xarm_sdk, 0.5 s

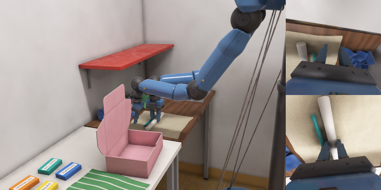R 554 38 23, 0 0 -100, -100 0 0, 26. L 647 158 54, 26 -5 -96, 97 0 26, 38. Base. Camera -22 1369 642, 42 -86 -31, -90 -42 -5
right.set_servo_cartesian([553.6, 38.1, 23.2, -179.9, 0.2, -89.8])
right.set_gripper_position(233)
left.set_servo_cartesian([646.9, 157.7, 54.3, 165.0, 3.0, 89.3])
left.set_gripper_position(347)
base.move(0.0, 0.0, 0.0)

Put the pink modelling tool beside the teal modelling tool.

right.set_servo_cartesian([553.5, 37.9, 23.7, -179.8, 0.2, -89.8])
right.set_gripper_position(368)
left.set_servo_cartesian([647.2, 157.9, 53.9, 165.0, 3.0, 89.3])
